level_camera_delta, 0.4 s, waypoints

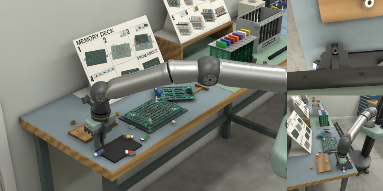R -179 986 1433, -10 99 10, 68 0 73, 11. Base. Camera 1004, -1 48 88, 100 2 0

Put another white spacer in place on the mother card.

R523477541500475499489 B500500500
